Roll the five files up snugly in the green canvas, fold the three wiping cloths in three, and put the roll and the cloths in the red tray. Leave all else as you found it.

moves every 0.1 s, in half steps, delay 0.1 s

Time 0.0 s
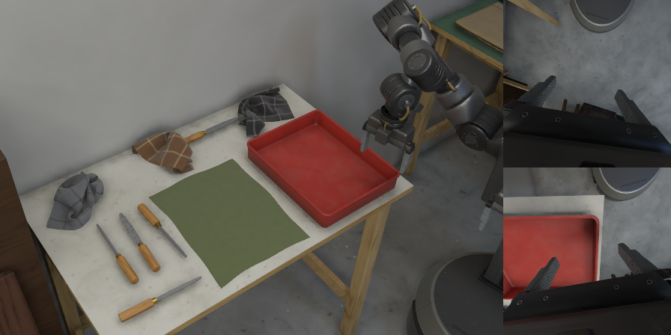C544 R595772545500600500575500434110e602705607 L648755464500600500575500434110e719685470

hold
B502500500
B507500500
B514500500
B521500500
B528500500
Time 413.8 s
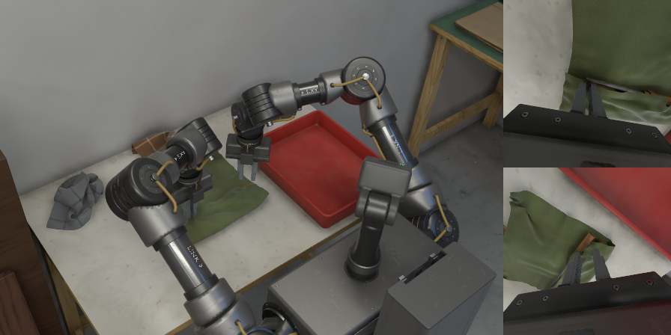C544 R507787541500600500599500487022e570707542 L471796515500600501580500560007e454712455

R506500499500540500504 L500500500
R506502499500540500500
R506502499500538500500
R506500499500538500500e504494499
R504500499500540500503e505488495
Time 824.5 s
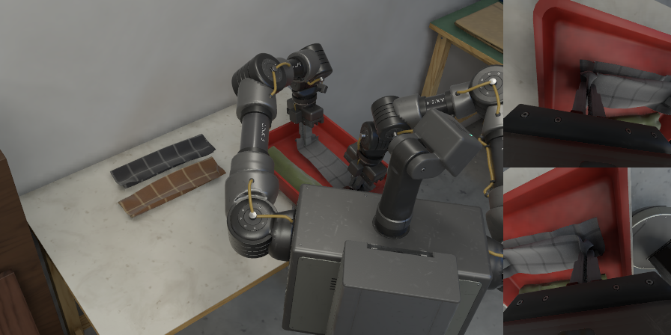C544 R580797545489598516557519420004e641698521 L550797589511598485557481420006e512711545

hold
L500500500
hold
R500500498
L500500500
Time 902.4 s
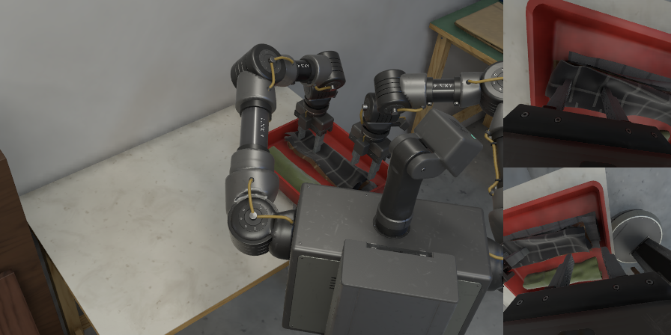C544 R582778541496600506559507420052e642693517 L552796586496600505562506422057e511704544

hold
hold
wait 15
L500490498
L500478498
L500462500
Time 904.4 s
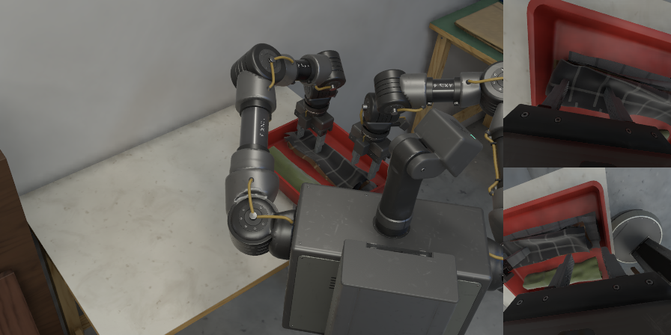C544 R582778541496600506559507420052e642693517 L552795586496600505562506422066e511704544

L500454500
L496448499
L490448500
L485450501
L484456500
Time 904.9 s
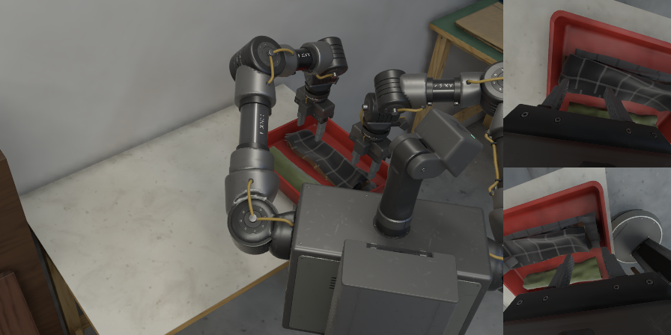C544 R583778541496600506559507420052e642693517 L551783586496600505562506422066e510697541

L485466501
L488476499
hold
L498496500
hold
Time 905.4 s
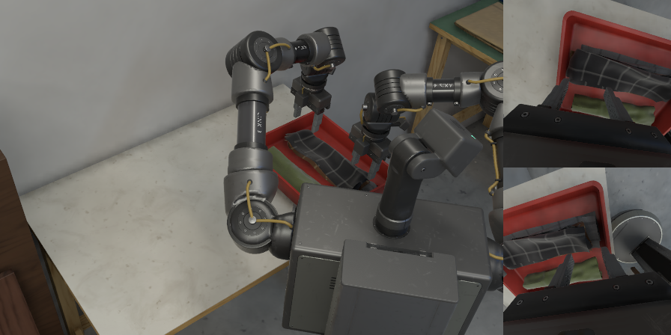C544 R582778541496600506559507420052e642693517 L548777586496600505562506422066e508692539

L500500500
hold
R499500506498500500503 L498496502500500500505
R498500516 L493490503498500500500
R498502528498500498508 L487484503495500497514
R497504540497500497500e471500500 L479478503493500494500
R495506548497500497503 L470472506494500492509
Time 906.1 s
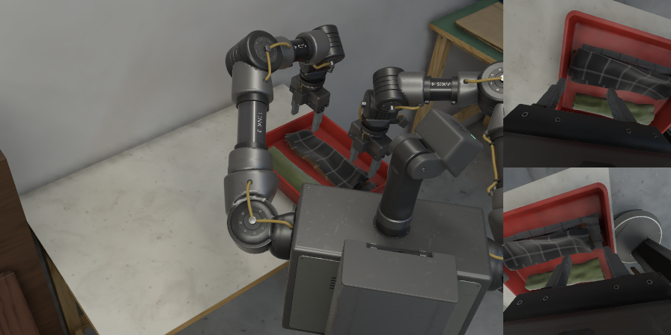C544 R582778544496600505559506420060e640693518 L547775587497600503562504422080e508692539

R491508551497500497500 L462470506492500492500
R487516550497500497500 L458474505491500494507
R485526550497500497500 L454480504491500494500
R485534542498500498500 L454484502493500494506
R489542530498500498500 L459486499493500496500
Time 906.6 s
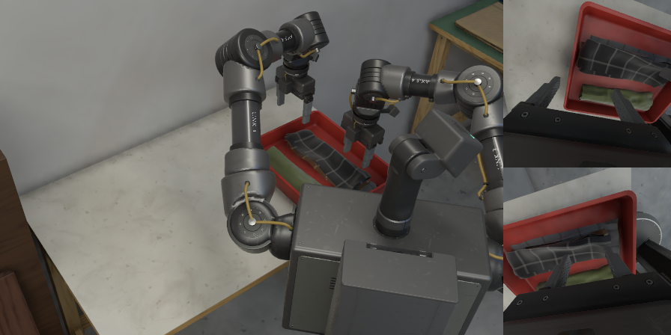C544 R580781557499600500559501419063e629697519 L537768588503600496562495422096e502690537

R494546519500500498505 L468488497495500497500
R498546510 L478494497
R501540504 L486498497498500500503
R502534502500500500500 L492498498498500500500
R502524500500500500497 L496498499
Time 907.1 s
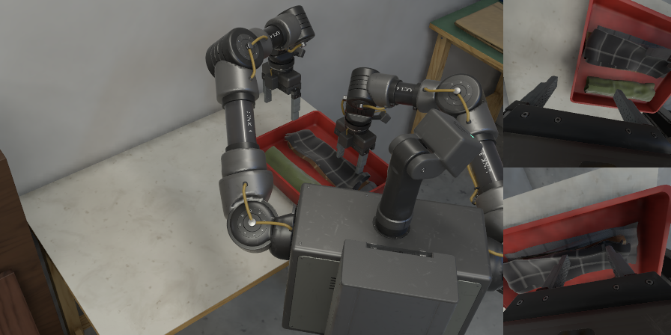C544 R578792561500600500559500419068e624705522 L529766588506600492562490422105e497689536

R500518500
R500510500
R500504500
hold
hold
hold
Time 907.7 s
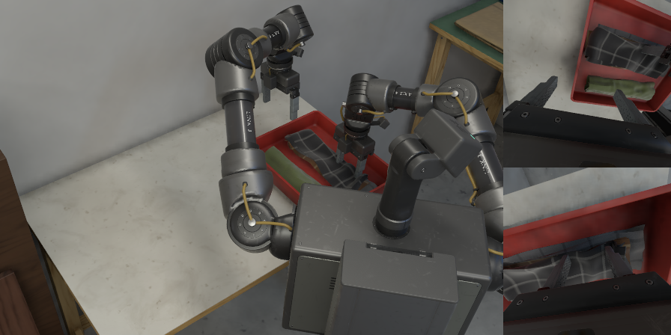C544 R578796562500600500559500419065e624708523 L529766588506599492562490422105e497689536

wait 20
R500490500
R500480500
R500468500
R500460498500500500505
R502454490
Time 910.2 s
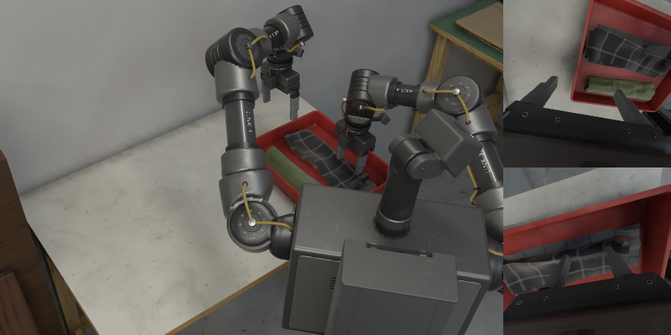C544 R578792562500600500559500419065e624706522 L529766588506599492562489422105e497689536

R504456480502500502513
R507462471
R508466463502500502508
R509468459503500503500
R509468461503500503509e536466487
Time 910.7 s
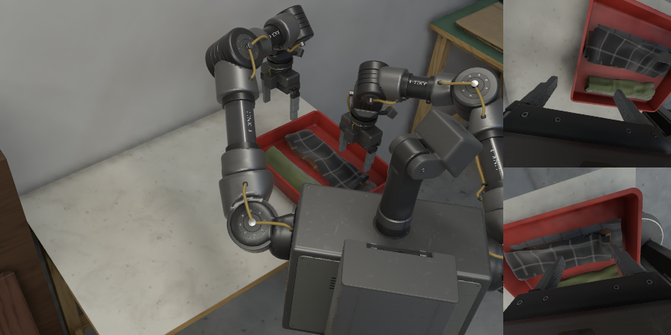C544 R580782555498600501559502419086e629698520 L529766588506599492562489422105e497689536

R506466462503500503500e532466485
R506466464503500503507
R505466466503500503500
R507470471503500503503
R505476477
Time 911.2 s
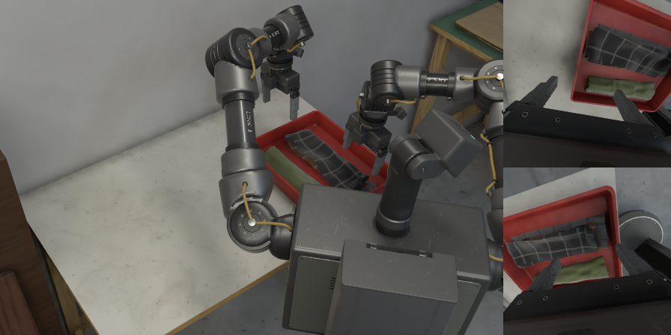C544 R581773546496600506559507420105e638691516 L529766588506599492562489422105e497689536

R504482482502500502500
hold
R500496498
hold
hold
R503490497502500498505 L491496496503498497505
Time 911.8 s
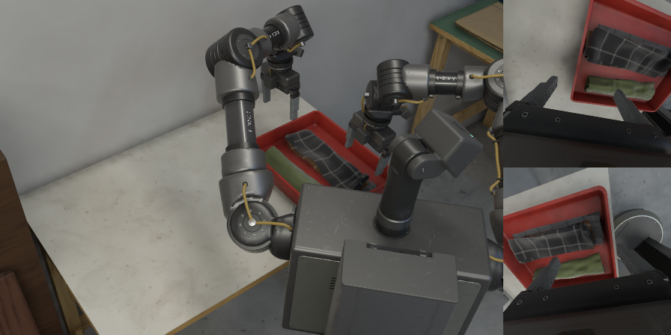C544 R582770543495600507559509420105e642688515 L529766588506599492562490422105e497689536

R508478492505500497500 L481490492505496495500
R513466487509502498500 L470484487508494492500
R518458482511502498500e517458471 L463478481510494490500e419486469
R525454479511502496500e520452466 L456478478511494486500e406490461
R528456474509502496500e520456466 L450480476511494486500
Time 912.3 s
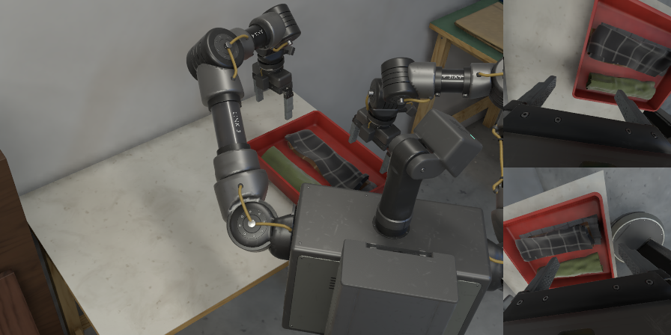C544 R584764541496599512558512420110e644683511 L524764586512599497564490424110e485687532

R531462470509504496500e525458463 L444484475509494486500
R531466470509504498500e524452456 L446484476509494488500
R534470469509504498500e526458459 L446484476508494490500
R537470465507504497500 L448486476508494490500
R539474464507504497500 L446490476507494489500
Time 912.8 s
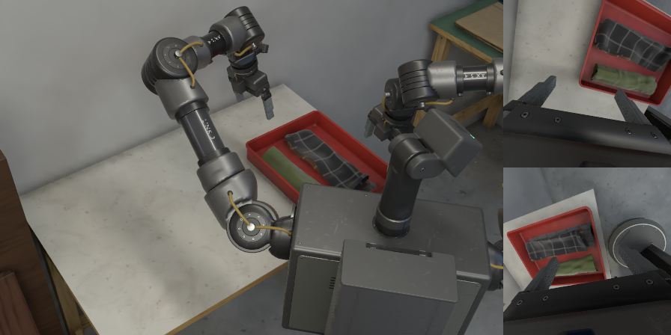C544 R592755534499598521556518419110e650671501 L510759579523597507567490426110e461688521

R539478464507504497500 L446490476506496491500
R537484465504504499500 L450492476506496493500
R534488467502504498500 L456494478506496493500
R528492474502504498500 L465498482
R518496482 L474500488501498496500
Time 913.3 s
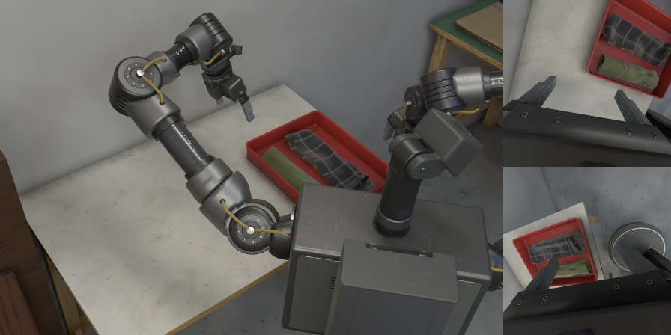C544 R601750526501597526554521419110e659666494 L498757574529595513569489428110e445693510

R510498490 L487500493
L497500497500500500500
hold
hold
hold
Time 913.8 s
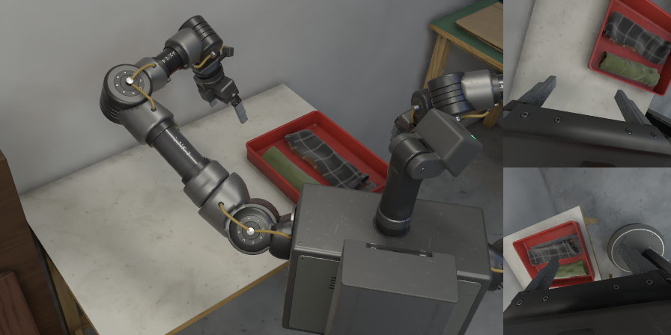C544 R604749523502596527553522418110e662666492 L494757572531594515569488429110e442695507

hold
hold
hold
hold
hold
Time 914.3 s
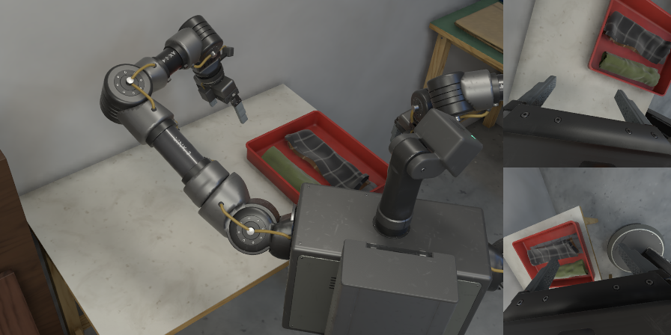C544 R604749523502596527553521418110e662666492 L494757572531594515569488429110e442695507

hold
hold
hold
hold
hold
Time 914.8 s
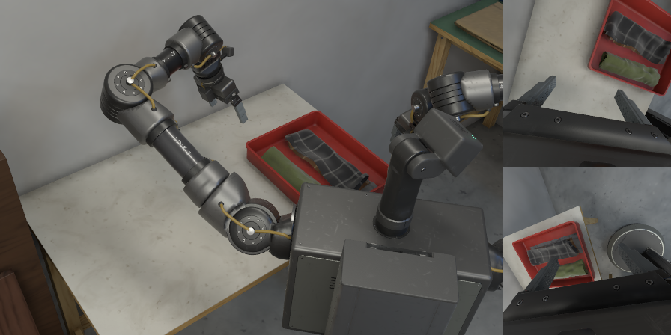C544 R604749523502596527553521418110e662666492 L494757572531594515569488429110e442695507

done
